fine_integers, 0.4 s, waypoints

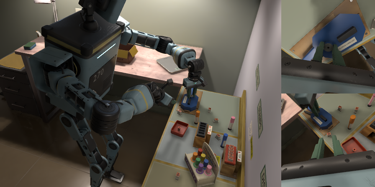R 460 63 1001, 36 67 -65, 88 -48 -2, 23. L 521 274 909, 1 0 -100, -73 -68 -1, 23. Base. Camera 707 -897 1770, -33 73 -59, 91 41 0
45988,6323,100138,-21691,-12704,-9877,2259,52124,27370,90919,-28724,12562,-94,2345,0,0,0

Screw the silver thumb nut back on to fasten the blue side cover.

45983,6327,100131,-21692,-12703,-9876,2259,52096,27398,90892,-25409,18386,-113,1374,-8,-16,0
